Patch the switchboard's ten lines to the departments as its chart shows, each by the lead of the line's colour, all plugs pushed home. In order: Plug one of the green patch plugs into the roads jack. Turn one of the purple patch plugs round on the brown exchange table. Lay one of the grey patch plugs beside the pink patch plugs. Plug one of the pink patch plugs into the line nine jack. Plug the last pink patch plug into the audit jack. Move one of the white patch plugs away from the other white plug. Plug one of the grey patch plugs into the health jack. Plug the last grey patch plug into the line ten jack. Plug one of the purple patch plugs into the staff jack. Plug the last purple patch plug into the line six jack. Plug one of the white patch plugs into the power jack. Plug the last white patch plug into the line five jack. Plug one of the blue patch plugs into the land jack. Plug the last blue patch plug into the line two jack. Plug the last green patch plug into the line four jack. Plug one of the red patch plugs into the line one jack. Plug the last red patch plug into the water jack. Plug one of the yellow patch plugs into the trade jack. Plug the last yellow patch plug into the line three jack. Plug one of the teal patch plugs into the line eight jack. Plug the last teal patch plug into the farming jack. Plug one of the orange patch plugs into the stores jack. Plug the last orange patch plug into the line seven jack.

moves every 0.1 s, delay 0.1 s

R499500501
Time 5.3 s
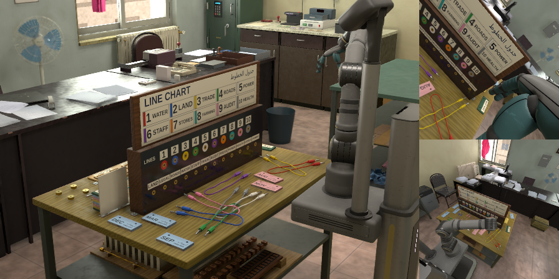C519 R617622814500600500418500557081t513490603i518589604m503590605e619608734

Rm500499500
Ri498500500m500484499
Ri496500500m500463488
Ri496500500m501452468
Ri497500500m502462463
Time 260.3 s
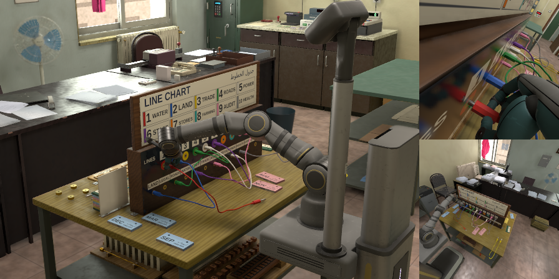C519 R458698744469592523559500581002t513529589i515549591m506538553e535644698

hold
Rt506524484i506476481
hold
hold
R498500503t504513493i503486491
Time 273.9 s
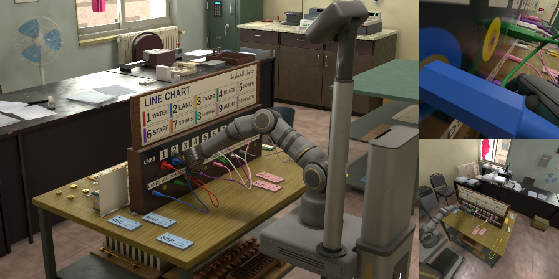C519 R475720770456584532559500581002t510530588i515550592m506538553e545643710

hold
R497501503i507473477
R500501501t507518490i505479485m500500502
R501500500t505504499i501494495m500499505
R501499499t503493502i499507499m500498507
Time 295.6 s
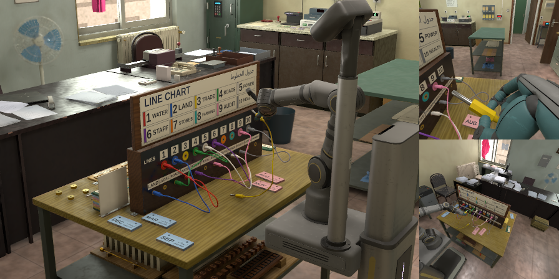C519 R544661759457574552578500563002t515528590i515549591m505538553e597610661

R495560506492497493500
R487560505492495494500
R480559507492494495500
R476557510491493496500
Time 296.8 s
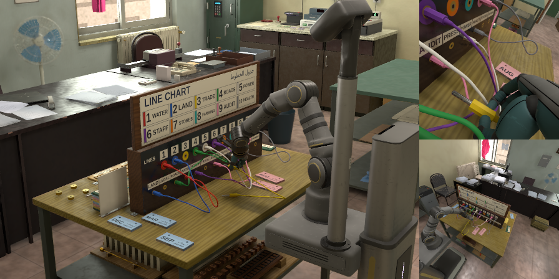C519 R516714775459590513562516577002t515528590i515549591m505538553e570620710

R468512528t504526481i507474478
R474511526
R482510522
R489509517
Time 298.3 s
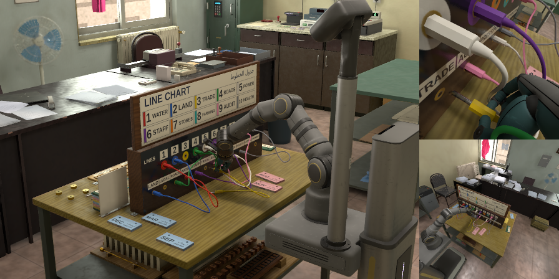C519 R504720787459591512560517578002t515529590i515549591m505538553e563633721

R494499500
R495499503
R495500504
R493500505
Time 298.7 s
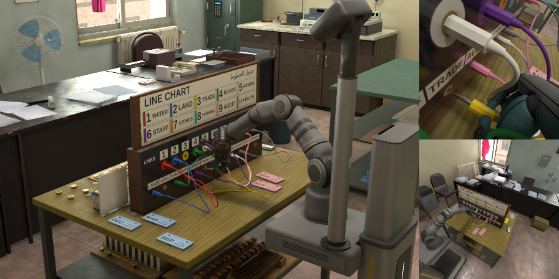C519 R502720787459591511560517578002t515529590i515549591m505538553e562634721

R492500506
R491500506501500501500
R492500505501500502500
R493500505502500503500
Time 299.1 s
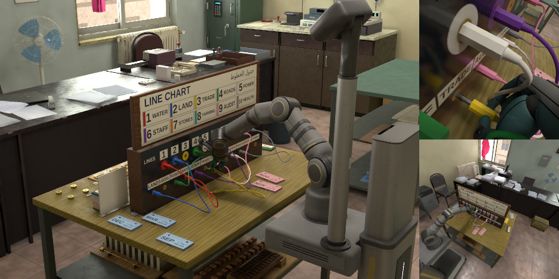C519 R499720789459590511560517578002t515529590i515549591m505538553e561636722

R492499507503500504500
R490500508503500504500
R489500508503500504500
R489499507503501504500
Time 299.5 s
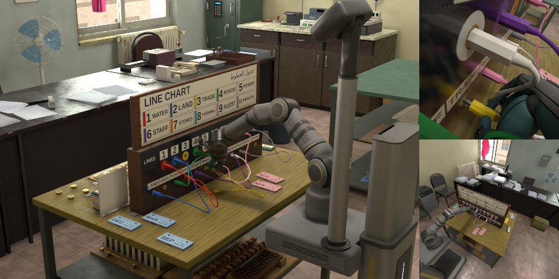C519 R497721791455588514559518579002t514529589i515549592m505538553e560637723

R487500508503500504500
R486500509503500503500
R488500507502500503500
R491500505
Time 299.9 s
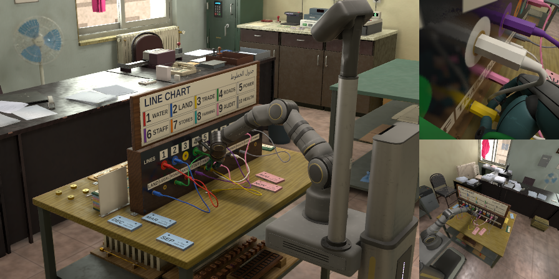C519 R495720793451585518559517579002t513529589i515549592m505538553e559638722

hold
hold
hold
R495500502t506524484i507475480
R499500499t504514493i503485490m500499504
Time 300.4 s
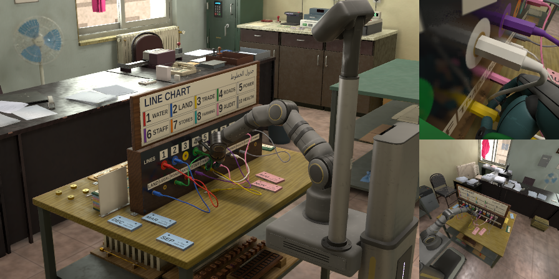C519 R495720793450585519559518579002t513529589i515549592m505538553e558638722

R500499498t502498500i500502498m500500505
R500499498t501491502i499509499m500498507
R502497498t500490502i498510499m500499506
R505494495t500490502i498509500m500500505
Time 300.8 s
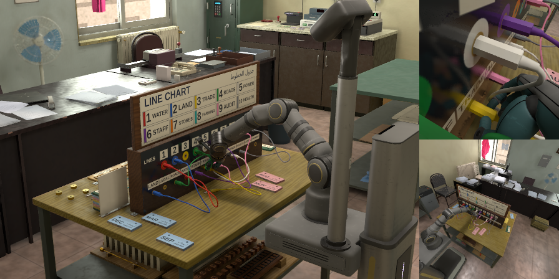C519 R495720792449584518559518579008t514525590i515554591m505536559e559637722

R511491491501499499500t500496500i499507501
R516488486502498498500t500500499
R523487480504497497500i500501500
R528487474506496496500i500498500
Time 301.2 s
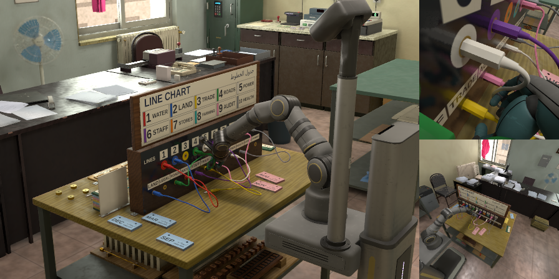C519 R499717789450585519557516580018t514519591i514562591m505537562e562630718

R531490469507494495500i500497500
R532494466507491495500
R529498466507488495500
R526502467506486496500i500499500
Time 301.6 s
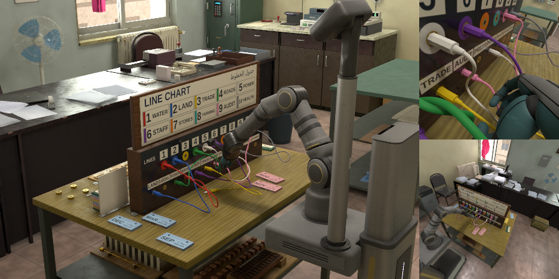C519 R510714778453585522551506586016t514520590i514559591m505537562e567620707

R519506468504483497500
R515510469501480498500
R513514469500478498500
R513516469499477498500t492498501
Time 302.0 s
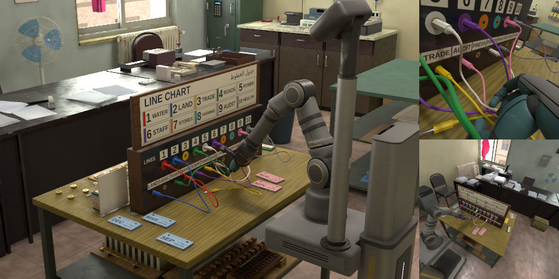C519 R516715767451586516532500595013t522523589i514559591m505537562e572615702

R510517472500477499500t490497501
R505517478500477499500t496498501e515503515
R501520486500477500500t500499500e514508524
R497522493499478500500
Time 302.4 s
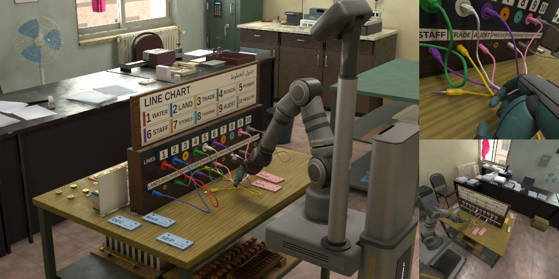C519 R519722756450587502504500600016t512520591i514559591m505537562e577616706

R492522502500480500500
R488520510500484500500t501500500
R485516518500488500500
R482512523500492500500
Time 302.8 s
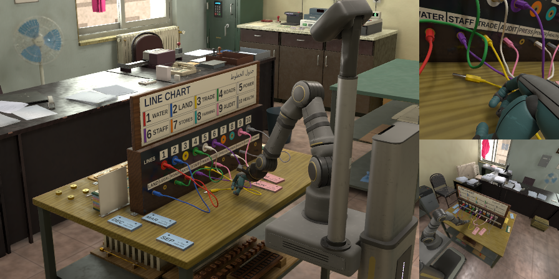C519 R517729757451587491481500598016t514520590i514559591m505537562e579622717

R479507528
R478504530500498500500
R477501531
R477500530
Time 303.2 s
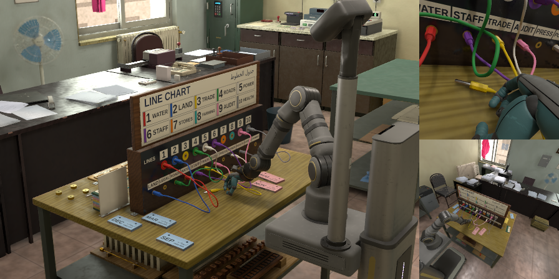C519 R509732767452587488476500597016t514520590i514559591m505537562e576628723

R478500526
R481500523
R486500517
R491500512
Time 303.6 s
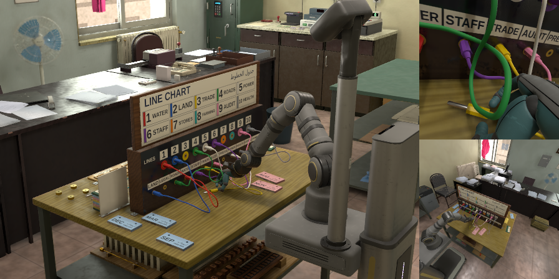C519 R502732776452587488476501597016t514520590i514559591m505537562e572633726

R495500506
hold
hold
Ri500501500m500499500
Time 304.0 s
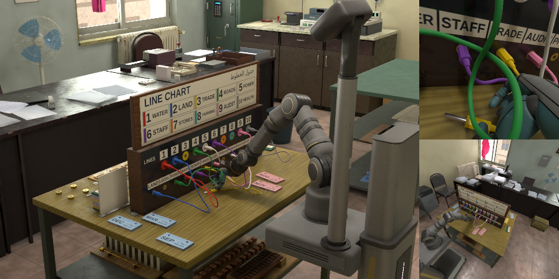C519 R500732778452587488476500597015t514520590i514558591m505537562e571634726

R500499501500499499500
hold
hold
R500502500
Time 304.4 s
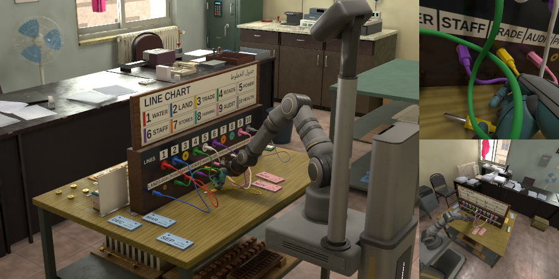C519 R500732778452587488476500597015t514520590i514559591m505536562e571634726

R500505499500500501500
R500508498m500501500
R500510498
R500510498
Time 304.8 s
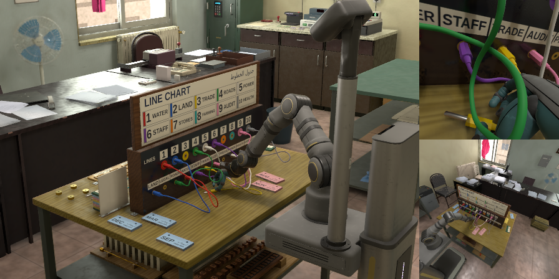C519 R500734777451587488476499597016t514520590i514559591m505536562e571635727

R499508499
hold
hold
R500501500
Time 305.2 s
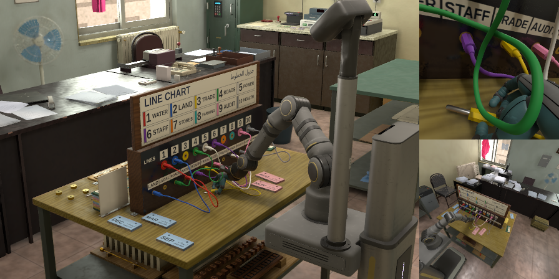C519 R500737777451587488476500597016t514520590i514559591m505537562e570636728

hold
hold
Ri500500501
Rt500505500i500495500
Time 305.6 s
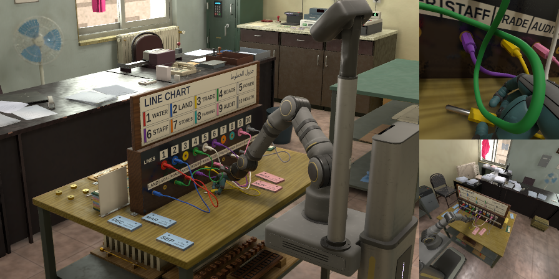C519 R500737777451587488476500597016t514520590i514559591m505537562e570637728

hold
Ri501495500
Rt500498500i501495500
Ri501495500
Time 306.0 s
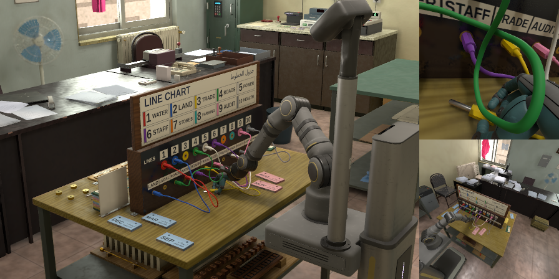C519 R500737777452587488476500597010t514524591i515555592m505537562e570637728

Ri501495500
Ri500495500
Ri500495500
Ri500495500
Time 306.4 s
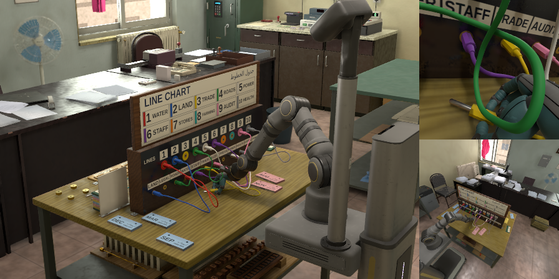C519 R500737777452587488476500597010t514520591i515549592m505537562e570637728

Ri501495500
Ri501495499
Rt501512496i502490493m500500499
Rt502523489i504482484m500500497
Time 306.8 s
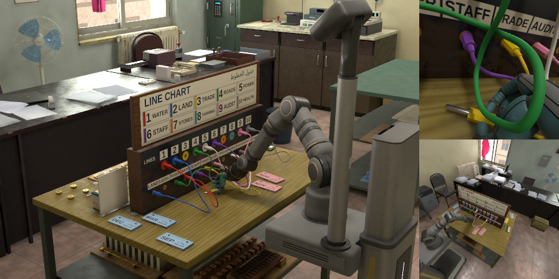C519 R500737777452587488476500597008t514520591i516544592m505537562e570637728

Rt504531482i506477477
R501499500t504529481m500500497
R502497498t505528481i506476477m500500497
R505495496t505528480i507475476
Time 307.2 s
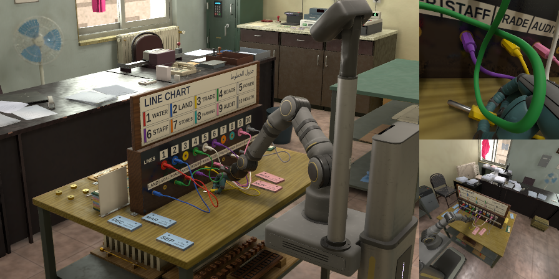C519 R500737777452587488476500597004t514525591i516545592m505537559e571636728

R508493492499502500500t505528479i507474475m500500497
R513491486499503500500
R518489480500505500500
R524489473500507500500t505528478i507472473m500500498
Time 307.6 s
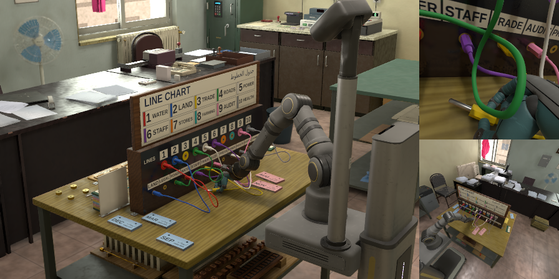C519 R503734773451587489478500598003t514526591i516546592m505537556e572631724

R528490467500508500500
R530490464500510500500
R530488463500511500500m500501498
R526485465500513500500
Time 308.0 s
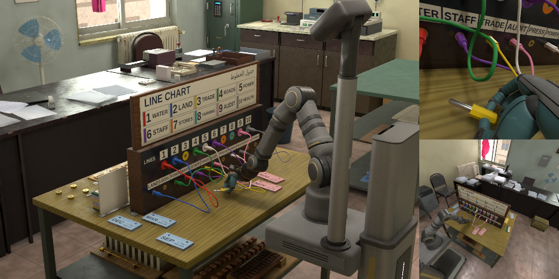C519 R513730762450586495489500599003t513527591i516546592m505537554e574622715

R520480469499515500500
R512475474500517499500
R505469478500519499500
R499465481500520499500
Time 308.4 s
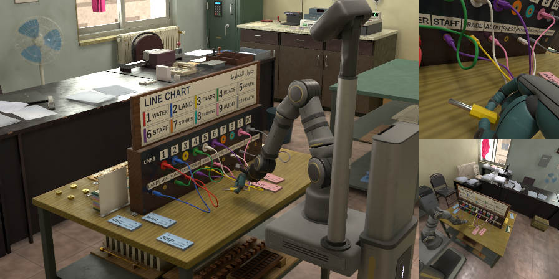C519 R520723751450587504508500600003t513527591i516546592m505538553e574614700

R495462483499521500500
R489462487499521500500
R483463491499521500500
R476467497499521500500
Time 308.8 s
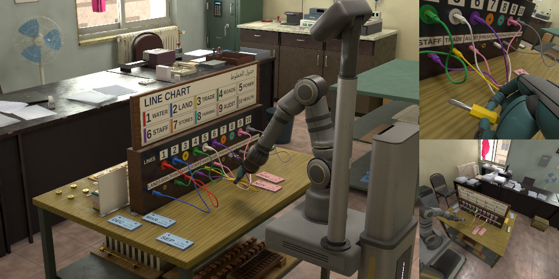C519 R518710746453586517533499595003t513527591i516546592m505538553e577610688

R468470505499520500500
R460475513499518499500
R453480520498515497500
R451487526497512496500
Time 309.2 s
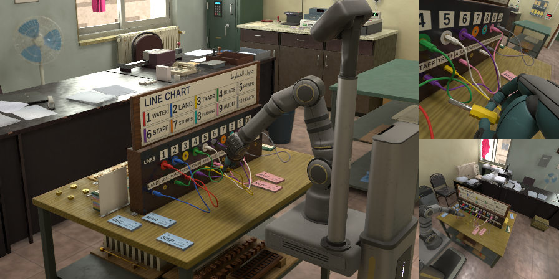C519 R507699748459587527554500584003t513527591i516546592m505538553e570613692

R452493529496509495500
R458497529497506496500
R466500526497503496500
R476501520
